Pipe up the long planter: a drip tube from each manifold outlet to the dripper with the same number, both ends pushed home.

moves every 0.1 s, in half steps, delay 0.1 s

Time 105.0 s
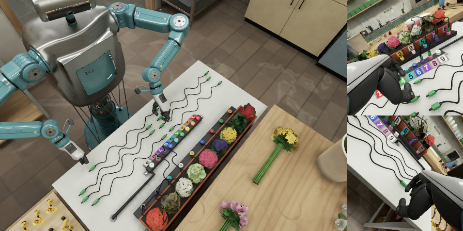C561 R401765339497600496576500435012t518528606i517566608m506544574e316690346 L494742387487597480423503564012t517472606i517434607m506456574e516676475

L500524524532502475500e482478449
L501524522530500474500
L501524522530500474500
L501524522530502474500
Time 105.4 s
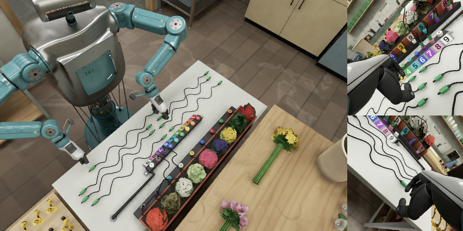C561 R401765339497600496576500435012t518528606i517566608m506544574e316690346 L495747393505600502424502565012t517472606i517434607m506456574e513672466

L498526524530502476500
L498528524530500476500
L496528528532500475500
L493528529532500475500e473526455
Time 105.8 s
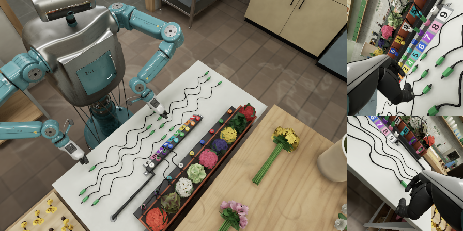C561 R401765340497600496576500435012t518528606i517566608m506544574e316690345 L496753399523594524424501565012t517472606i517434607m506456574e508673456

L489530535530500474500e474536462
L479532543530502476500e470536461
L468532550528502478500e468532461
L460528552521500483500e472532469
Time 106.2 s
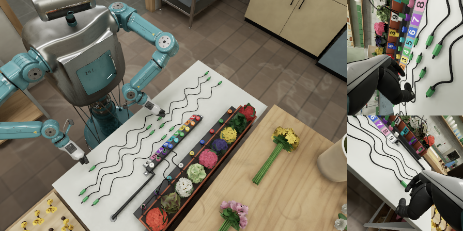C561 R401765340497600496576500435012t518528606i517566608m506544574e316690346 L493759408539581544425500566012t517472606i517434607m506456574e502679447

L454520552512500490500e477526476
L450514549e479516481
L450512547e482516485
L455510542
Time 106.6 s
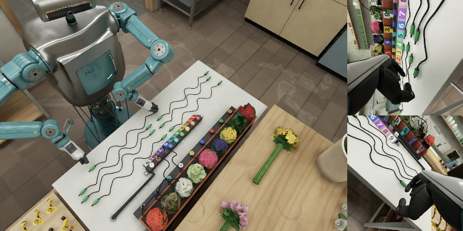C561 R401765339497600496576500435012t518528606i517566608m506544574e316690346 L483763419545575549425500567012t517472606i517434607m506456574e496685441

L463508533502500500500
L479504519
hold
hold
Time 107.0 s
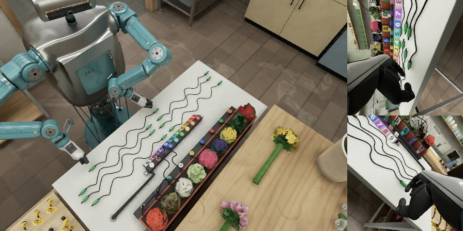C561 R401765340497600496576500435012t518528606i517566608m506544574e316690346 L477764425545574550426500567012t517472606i517434607m506456574e494688439

hold
B504500500
B517500500
B531499500
B539498500
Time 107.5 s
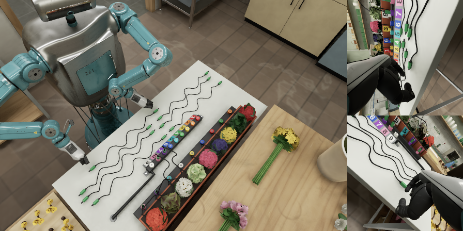C561 R402765338498600496576499435012t518528606i517566608m506544574e318690344 L478764424545574550425500567012t517472606i517434607m506456574e496688438

L503502496 B535499500
B521500500
hold
hold
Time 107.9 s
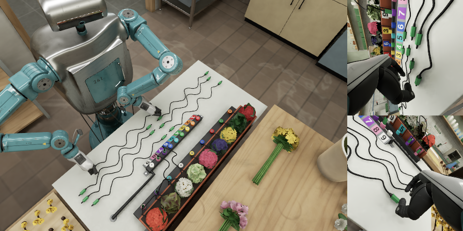C561 R414765327497600496576500435012t518528606i517566608m506544574e328690334 L490764413544574550425499567012t517472606i517434607m506456574e506689428

hold
hold
hold
hold
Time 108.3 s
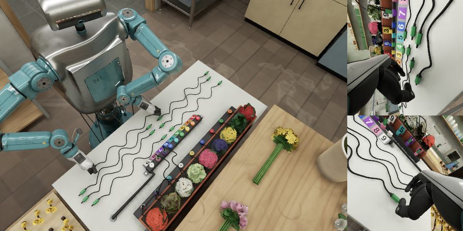C561 R413765328497600496576500435012t518528606i517566608m506544574e328690334 L489764413545574550425500567012t517472606i517434607m506456574e506689428

hold
R503512505 L500514502
R507526509500502500500 L497528506
R508534511 L497538506
